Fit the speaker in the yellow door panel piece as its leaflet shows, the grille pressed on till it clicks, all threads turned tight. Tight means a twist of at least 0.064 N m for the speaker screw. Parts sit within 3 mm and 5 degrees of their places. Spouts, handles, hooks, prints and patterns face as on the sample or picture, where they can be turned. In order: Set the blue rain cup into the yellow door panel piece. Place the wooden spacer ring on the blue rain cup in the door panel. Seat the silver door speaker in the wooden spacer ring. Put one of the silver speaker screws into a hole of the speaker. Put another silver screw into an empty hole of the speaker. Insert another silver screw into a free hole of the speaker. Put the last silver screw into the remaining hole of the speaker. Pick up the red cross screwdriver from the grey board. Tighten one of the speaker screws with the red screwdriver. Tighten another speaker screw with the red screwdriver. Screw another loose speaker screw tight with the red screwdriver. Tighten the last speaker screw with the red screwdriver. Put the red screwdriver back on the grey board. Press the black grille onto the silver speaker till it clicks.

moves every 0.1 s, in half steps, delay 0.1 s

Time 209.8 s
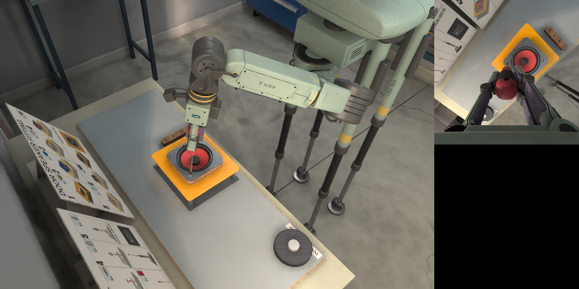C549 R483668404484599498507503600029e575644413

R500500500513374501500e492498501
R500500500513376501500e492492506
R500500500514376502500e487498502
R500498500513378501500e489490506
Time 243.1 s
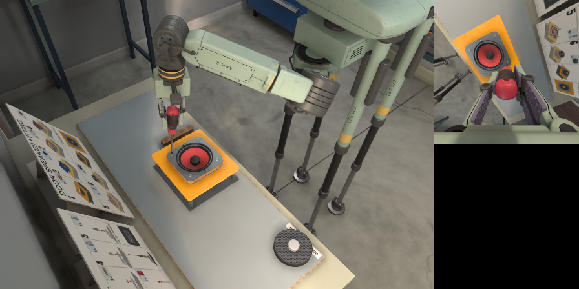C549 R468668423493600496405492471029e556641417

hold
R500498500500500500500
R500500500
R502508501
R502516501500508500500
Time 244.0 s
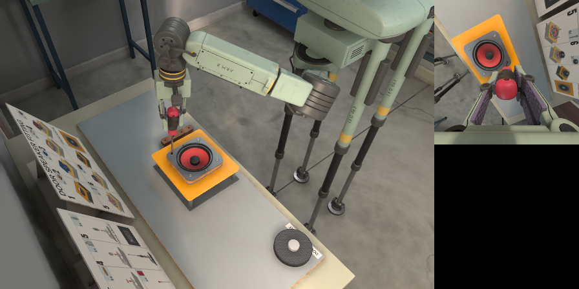C549 R468670423491599495401491489029e556644415

R500506500489624501500
R500506500487624499500
R500506500487624499500
R500506500487622499500e501520490
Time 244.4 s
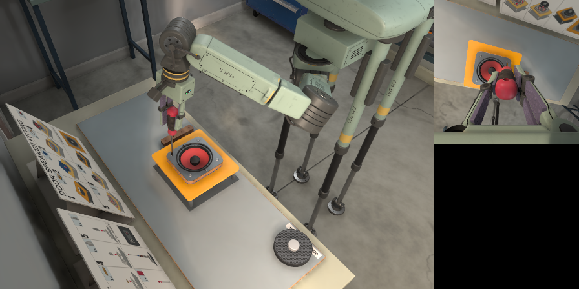C549 R468670423486599495429494570029e555651412

R500506500487622499500e501514493
R498506499487622499500e504506495
R498506499487622499500e503506497
R498506499487624499500e496504499
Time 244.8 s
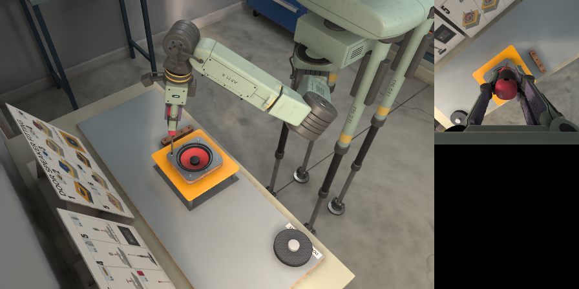C549 R468670423483599499508502600029e556654410

R500506500487622499500e497502500
R500506500487624499500e494502500
R500506500489626501500e496500502
R498504499487624499500
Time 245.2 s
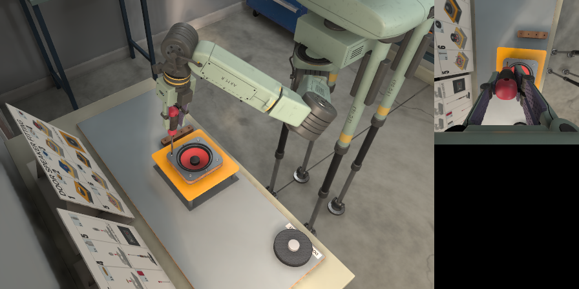C549 R468670423485599504581510557029e555654410

R498504499487622499500e492494506
R500504500486624501500
R500504500487624502500e495490506
R498504499486626501500
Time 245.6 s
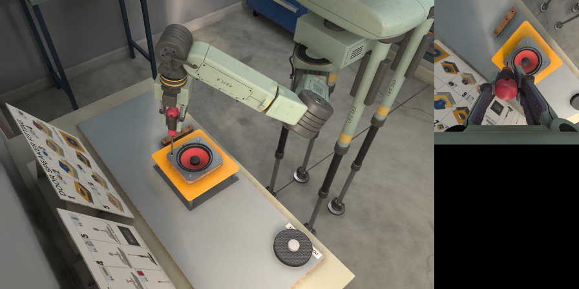C549 R468670423489599507596512474029e553653411

R497504500487624499500e489496506
R500504500489616501500e493492505
R500504500493574502500
R500504500497530500500
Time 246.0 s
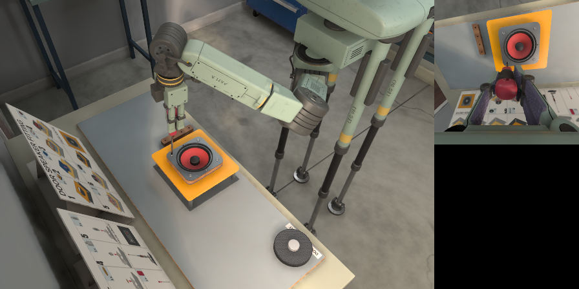C549 R468670423494600504541507409029e551652412

hold
hold
R500494500506460500500
R500484500508418499500
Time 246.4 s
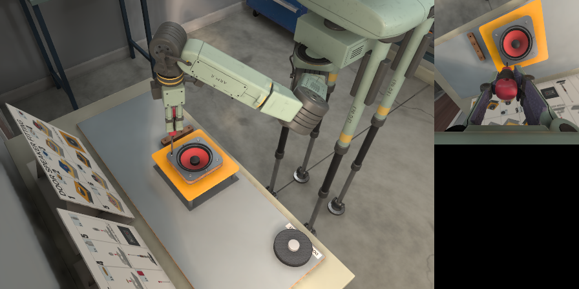C549 R468670423494600504529505404029e551652412

R500484500511390499500
R502492501511382499500e529468509
R500498500514376499500e533468510
R500498500514376499500
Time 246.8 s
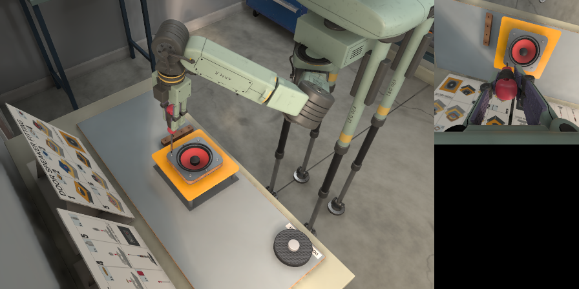C549 R468668423491599506583511446029e554647414

R500498500514378499500e523490501
R502500501513378498500e518498497
R500502500514376499500e514502496
R500500500513374498500e507508495
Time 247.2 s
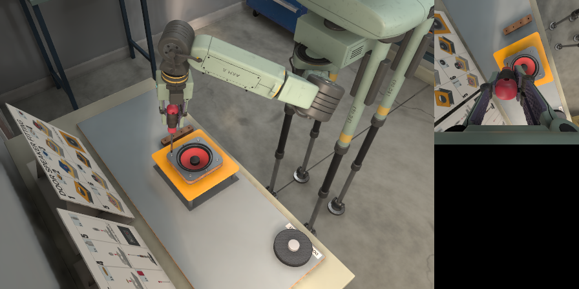C549 R468668423486599506594511531029e559643415

R500500500513374498500e502510494
R500500500513376498500e501502498
R500500500514376499500e500500500
R500500500511376499500e499494504
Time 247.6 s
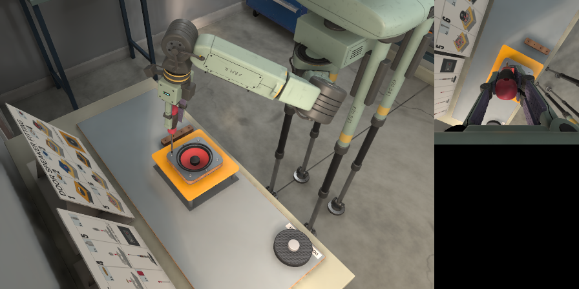C549 R468668423484599501534504594029e560644414

R500500500513374498500e493500502
R500500500513376498500e489498504
R500500500514374499500e487500502
R500500500511374499500
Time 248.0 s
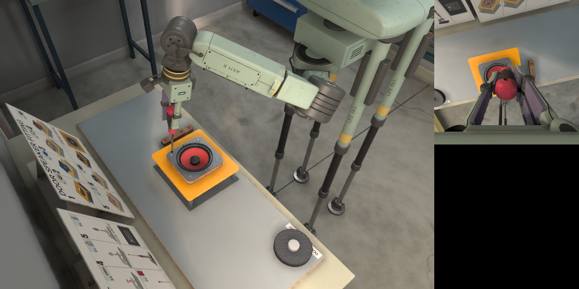C549 R468668423486599497449495586029e559644414

R500500500513374498500e486494507
R500498500513374498500
R500500500514376499500e485502502
R500500500511386499500e490502502
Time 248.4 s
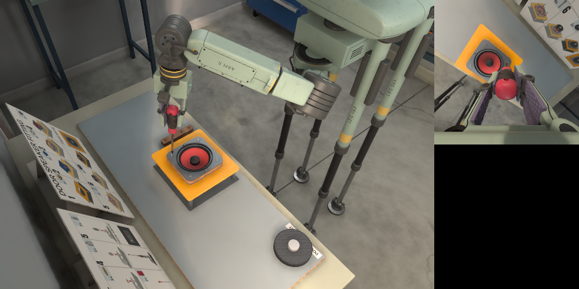C549 R468668423491599495401492512029e556642416

R500500500507426501500
R500500500503468500500
hold
hold
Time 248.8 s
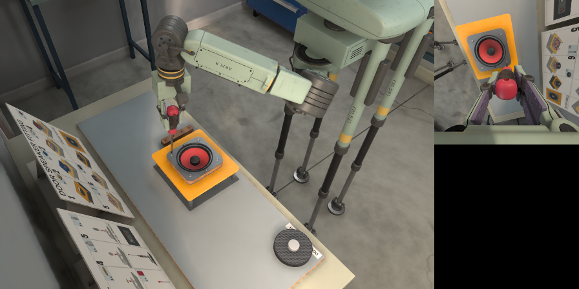C549 R468668423493600496410492458029e555641417

R500508500
R500516500500508500500
R498514499494548500500
R500506500490594499500
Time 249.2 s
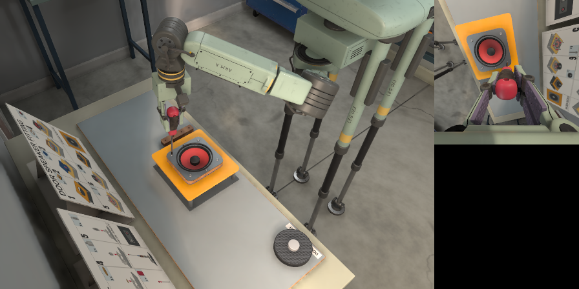C549 R468670423493600496409492459029e556642416

R498506499487618499500
R500506500489622501500
R500506500489624501500e494542479
R500506500487622499500
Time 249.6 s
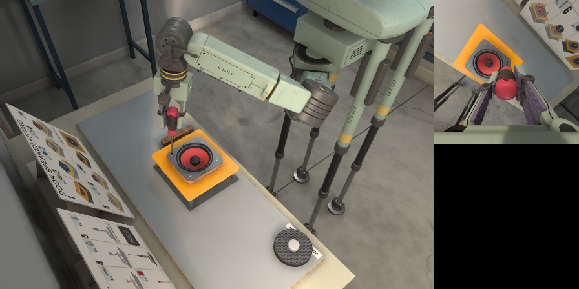C549 R468670423489599495406491533029e556647413

R498506499487624499500
R500506500487626499500e507516492
R501506498487626499500
R500506500487624499500e507506495
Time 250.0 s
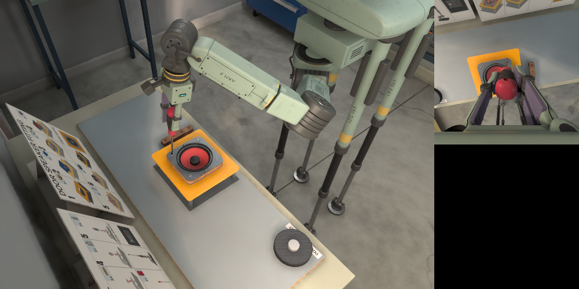C549 R468670423484599497465497594029e555653411

R498506499487624499500e503504497
R498506499487624499500e496504499
R500500500500500500500e500500500
hold
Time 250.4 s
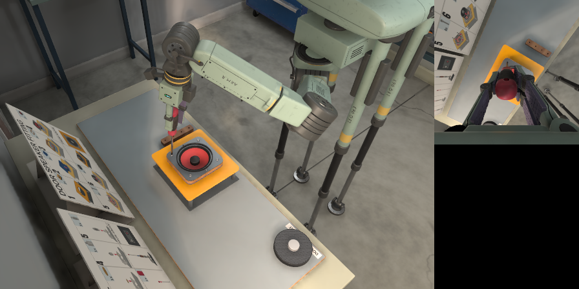C549 R468670423484599502549506587029e555654410

R500500500
hold
hold
R500500500500502500500
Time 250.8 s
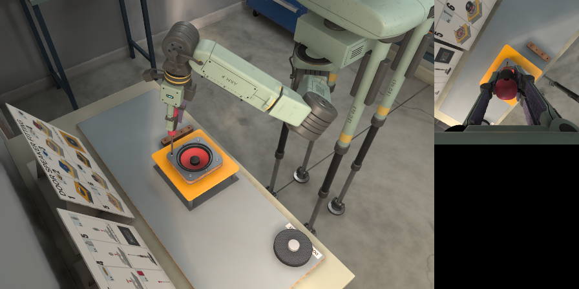C549 R468670423484599501529504596029e556654410

R500504500500512500500
R500506500497524500500
R500506500496540499500e498504499
R500506500496548499500e506492502
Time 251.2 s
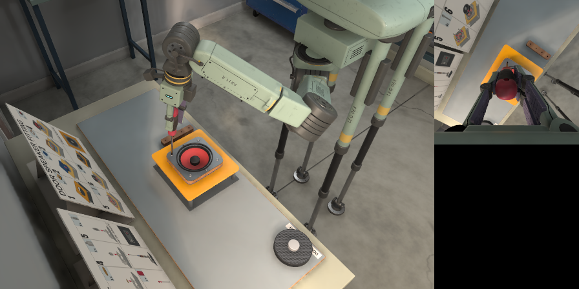C549 R468670423483599501537505593029e556655410

R500506500497534500500
R500508500498514499500
hold
hold
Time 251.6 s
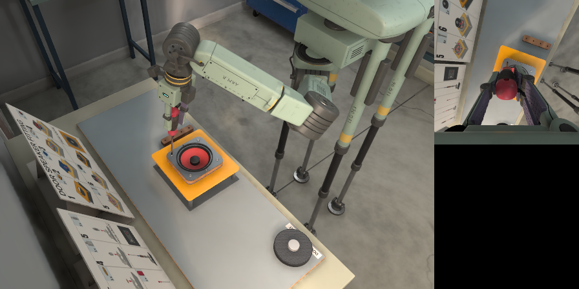C549 R468670423483599502556507583029e556653410

R498500499501490498500
R498492499503480500500
R498486499503482500500
R500480503
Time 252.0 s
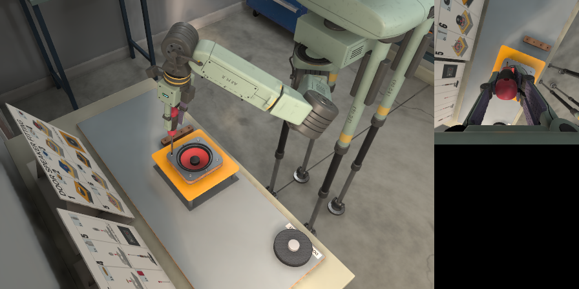C549 R467669423484599502550506586029e556652410

R500476506498500499500
R498476511497504497500
R493490539491514492500
R486510570484524488500
